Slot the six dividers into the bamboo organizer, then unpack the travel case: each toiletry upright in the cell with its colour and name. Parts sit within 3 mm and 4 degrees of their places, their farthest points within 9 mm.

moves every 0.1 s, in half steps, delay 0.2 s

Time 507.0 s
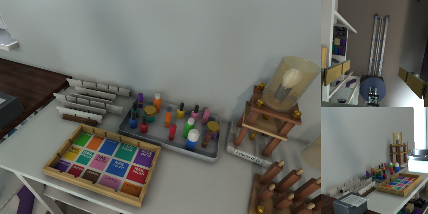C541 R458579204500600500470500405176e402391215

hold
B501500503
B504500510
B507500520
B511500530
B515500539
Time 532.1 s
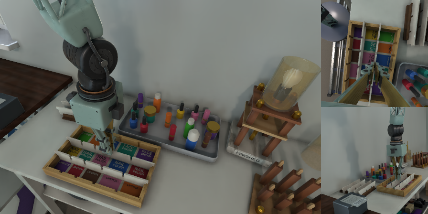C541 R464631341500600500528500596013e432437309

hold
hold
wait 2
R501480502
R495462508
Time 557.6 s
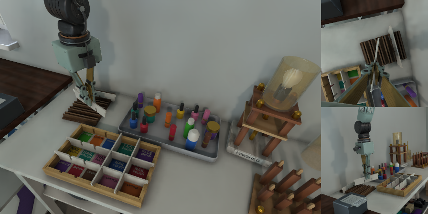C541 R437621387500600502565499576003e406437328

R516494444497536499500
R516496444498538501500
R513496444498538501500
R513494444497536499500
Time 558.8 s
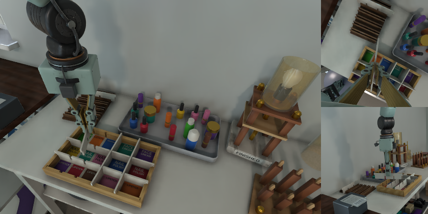C541 R447618350500600501600500499003e415426308

R512506456497528499500
R508510471497520499500
R503512486
R501508494
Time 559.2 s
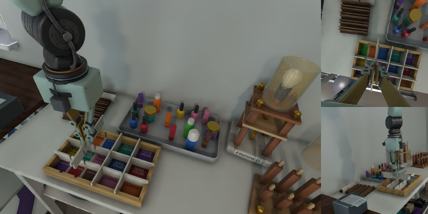C541 R449619339500600501597501475003e419426304

R500504500
hold
hold
R501510502500502500500
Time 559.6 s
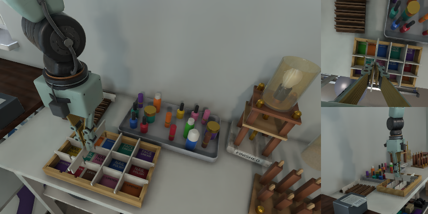C541 R450620338500600500596500472003e420426305

R501520502
R501526502
R500524500
R500526500
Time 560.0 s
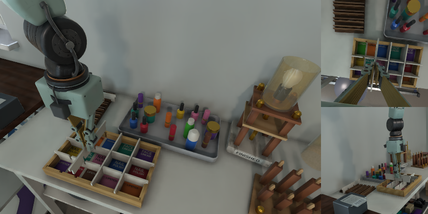C541 R450623338500600500596500472003e422429307

R500528500
R500532500
R500530500
R500524500
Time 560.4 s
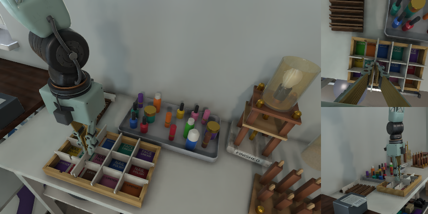C541 R450629338500600500596500472003e424433310

R500516500
R500512500
R500510500
R500508500
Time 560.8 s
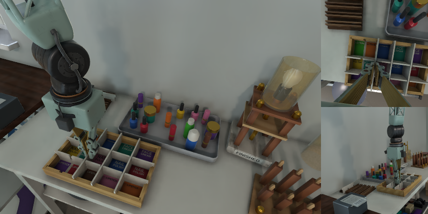C541 R450633338500600501596500472004e426435312

hold
hold
R500504500500500500511
R500500500
hold
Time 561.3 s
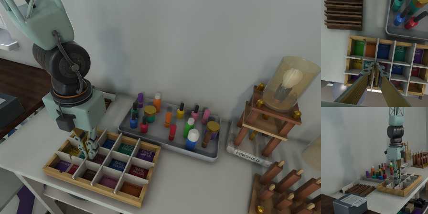C541 R450633338500600500596500472003e426436312

hold
hold
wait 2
R500478500
R499454503
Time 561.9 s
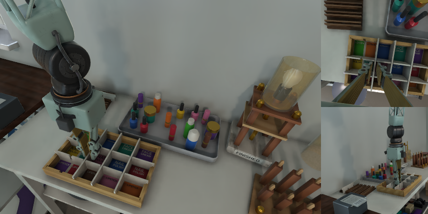C541 R450633338500600500596500472017e426435312

R497432514500506500500
R494430530498516501500
R488454548498526501500
R484484563498532501500
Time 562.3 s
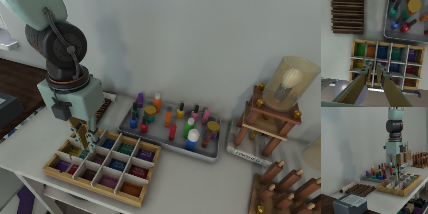C541 R449622341500600501595500468017e421429307

R485502572500536500500
R482502571501536502500
R482502569501534502500
R484502570503534501500
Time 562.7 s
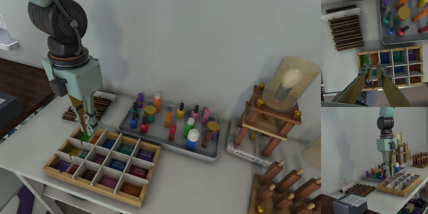C541 R446618356500600499582500443017e413428313

R484500570503536501500
R484502570503536501500
R482502569503534501500
R482500569503534501500
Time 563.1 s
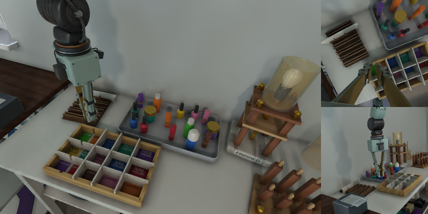C541 R442618371500600499564499423017e409432321

R482500569503536501500
R484504570503536501500
R484502570503534501500
R485502569503534501500
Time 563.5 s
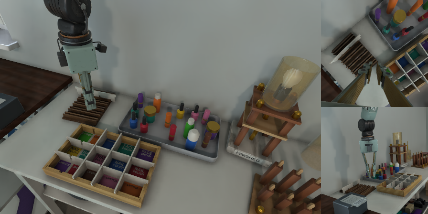C541 R438618386500600499541499409017e406437329

R482502569503534498500
R482504569503534498500
R482502569503536501500
R484506567503536501500
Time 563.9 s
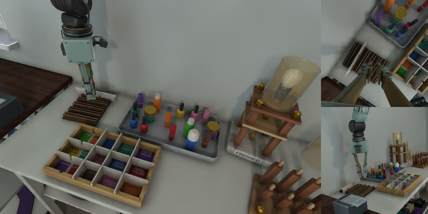C541 R435619402500600499515499401017e402442336

R485508569503534501500
R483508566503532501500
R489514553503526501500
R491516537504518500500
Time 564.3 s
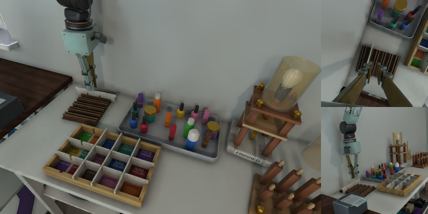C541 R432620415500600499491499400017e400447342

R496514517504510500500
R499508506
hold
hold
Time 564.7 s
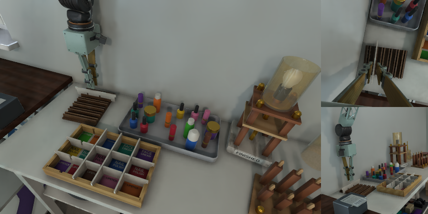C541 R430623422500600500479500402017e399453347

hold
hold
hold
R501518497
R501536497
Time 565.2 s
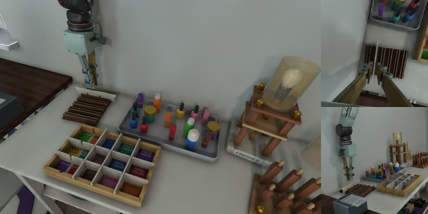C541 R430623422500600500479500402017e399452347

R500546500
R500540500
R500528500
R500518500
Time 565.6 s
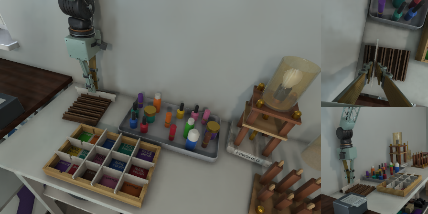C541 R430630422500600500479500402017e401458350

R500508500
hold
hold
R500500500500498500483
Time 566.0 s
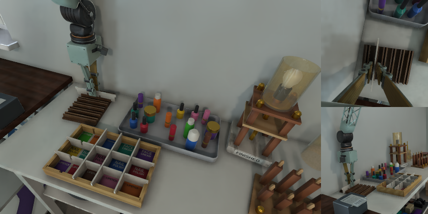C541 R430634421500600500479500402017e401459351

hold
hold
hold
hold
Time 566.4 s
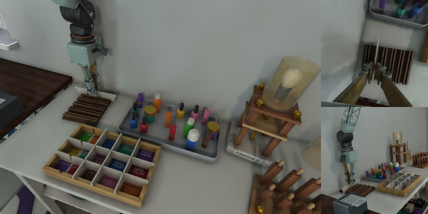C541 R430634421500600500480500402004e401459351

hold
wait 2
R500476500
R501452494500498500500
R502440470500486500500
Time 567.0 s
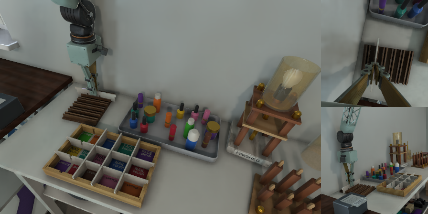C541 R430632422500600500480500402003e401458350

R504452447498472501500
R507468434498466501500
R506484432497464499500
R506494432496462500500
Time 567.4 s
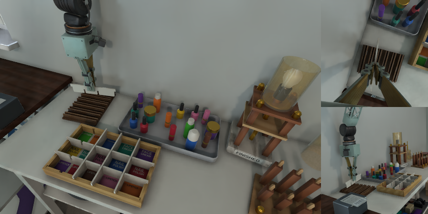C541 R431622412500600502498502400003e400447341

R506494429496462500500
R508496431497462499500
R506494429497464499500
R508494431497464499500
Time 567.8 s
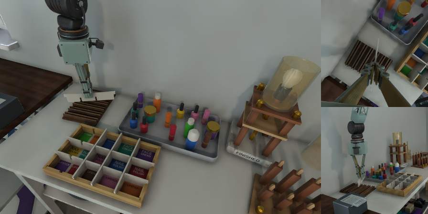C541 R432620396500600501527501404003e402440334

R506494429496464500500
R506494432496464500500
R506494432496464500500
R505494430498462501500
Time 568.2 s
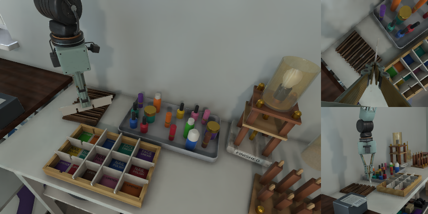C541 R434619381500600501553501415003e404434326

R506494429498462501500
R508494431497464499500
R506498432497464499500
R508496431497464499500
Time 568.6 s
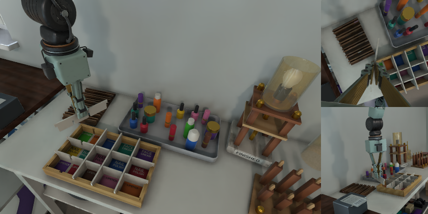C541 R435618366500600502575501434003e406429318

R508498431497464499500
R506500432496464500500
R505502435497464499500
R505506445497472499500
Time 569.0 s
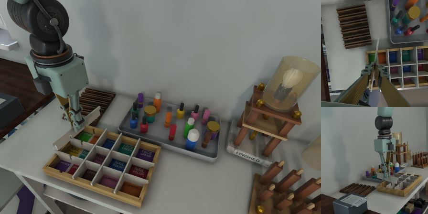C541 R437618352500600501589501454003e408426312

R504512462497480499500
R502512482
R500508496
R498504501
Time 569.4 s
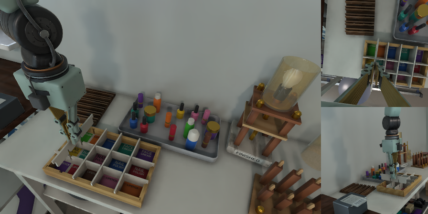C541 R438620342500600501596500472003e412424308

hold
hold
R501510502
R501520502
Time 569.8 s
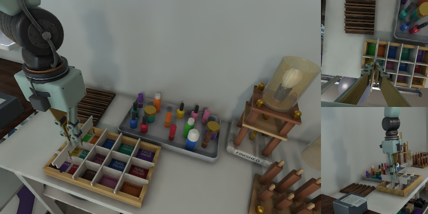C541 R437620342500600500596500472003e412425309

R501526502
R500524500
R500526500
R500530500
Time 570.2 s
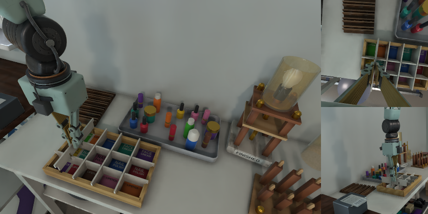C541 R438625342500600500596500472003e415428312

R499530498
R500530500
R500524500
R500518500
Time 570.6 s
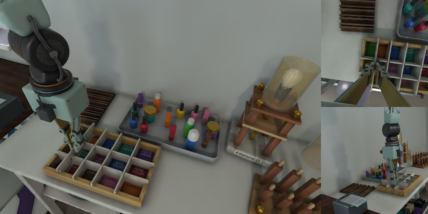C541 R438631342500600500596500472003e418433316

R500512500
R500510500
R500508500
hold
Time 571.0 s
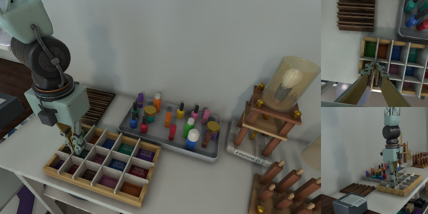C541 R438633342500600500596500472004e419434317

hold
R500504500500500500511
R500500500
hold
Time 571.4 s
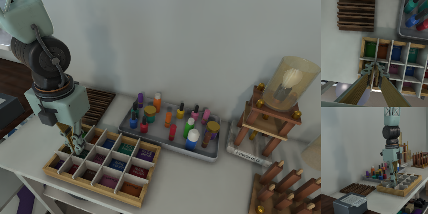C541 R438633342500600500596500472003e418434317

hold
hold
hold
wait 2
R500474500
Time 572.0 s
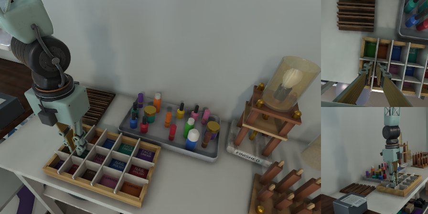C541 R438633342500600500596500472017e418434317

R502448503
R513428516502498499500
R527430538
R543450563501496502500
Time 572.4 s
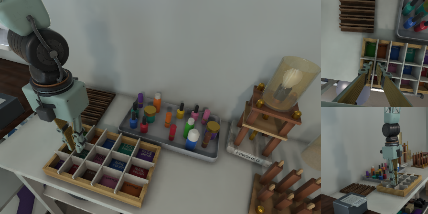C541 R438625342500600500596500472017e414428311

R557478585501496502518
R565494593502496499500
R564492592503496498500
R564492592505494497500
